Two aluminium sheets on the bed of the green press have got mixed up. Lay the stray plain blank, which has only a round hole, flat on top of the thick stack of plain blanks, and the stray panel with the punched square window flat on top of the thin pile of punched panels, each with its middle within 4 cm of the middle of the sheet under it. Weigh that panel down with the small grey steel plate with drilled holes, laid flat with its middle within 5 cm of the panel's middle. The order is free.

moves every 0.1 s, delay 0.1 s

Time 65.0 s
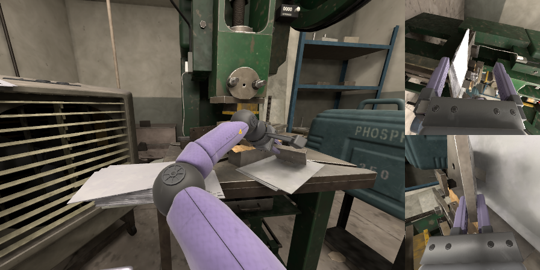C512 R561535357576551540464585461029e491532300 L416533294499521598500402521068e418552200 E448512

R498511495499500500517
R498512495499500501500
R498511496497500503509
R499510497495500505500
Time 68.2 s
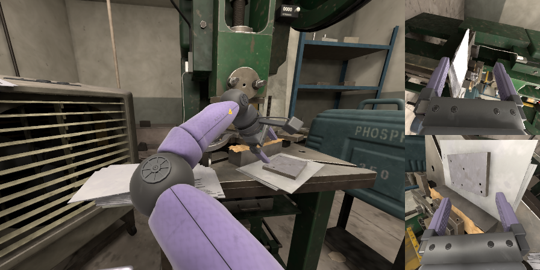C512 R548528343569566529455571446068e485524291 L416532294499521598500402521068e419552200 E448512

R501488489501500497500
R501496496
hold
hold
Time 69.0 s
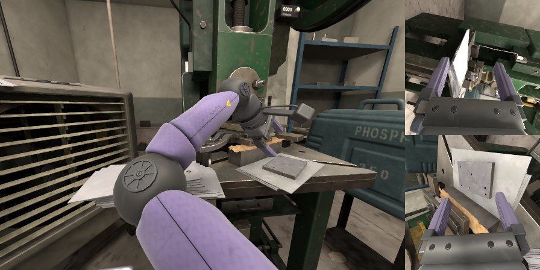C512 R549524339572563530458574447068e484524289 L416532294499521598500402521068e419552200 E448512

hold
hold
hold
hold
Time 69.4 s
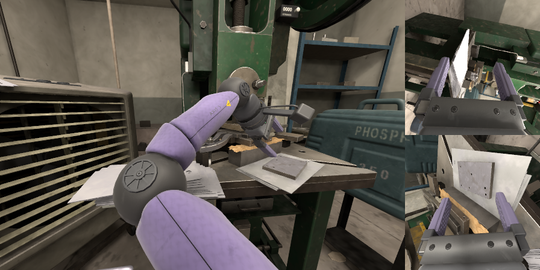C512 R549524339572563530458574447068e485524289 L416532294499521598500402521068e419552200 E448512

done
